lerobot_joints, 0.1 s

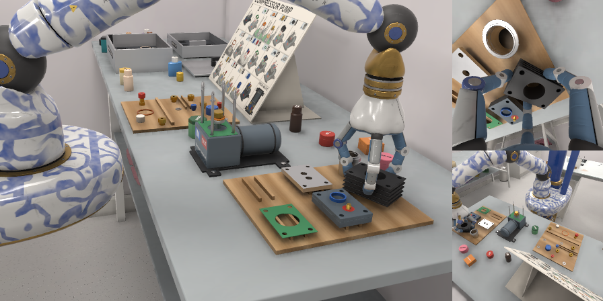R joints 10 54 -17 61 15 66 34, 631 -194 42, 0 0 -100, 49 -87 1, 60, tips 0 -36 146, 34 19 146, -35 20 146. Torso joints 541. Base. Camera 167 -825 406, 28 87 -40, 96 -29 3
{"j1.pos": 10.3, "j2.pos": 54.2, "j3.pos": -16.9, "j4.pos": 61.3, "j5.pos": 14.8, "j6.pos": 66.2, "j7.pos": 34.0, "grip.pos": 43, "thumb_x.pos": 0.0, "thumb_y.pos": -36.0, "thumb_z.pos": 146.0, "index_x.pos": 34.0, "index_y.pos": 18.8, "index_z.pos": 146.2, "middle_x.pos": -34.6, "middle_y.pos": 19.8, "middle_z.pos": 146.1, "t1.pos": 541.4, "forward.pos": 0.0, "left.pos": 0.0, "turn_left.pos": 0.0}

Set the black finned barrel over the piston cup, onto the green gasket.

{"j1.pos": 9.8, "j2.pos": 50.5, "j3.pos": -17.5, "j4.pos": 62.3, "j5.pos": 14.2, "j6.pos": 68.8, "j7.pos": 34.6, "grip.pos": 32, "thumb_x.pos": 0.0, "thumb_y.pos": -24.8, "thumb_z.pos": 142.7, "index_x.pos": 16.0, "index_y.pos": 11.7, "index_z.pos": 141.2, "middle_x.pos": -16.8, "middle_y.pos": 11.3, "middle_z.pos": 141.1, "t1.pos": 541.6, "forward.pos": -0.1, "left.pos": -0.1, "turn_left.pos": 0.0}
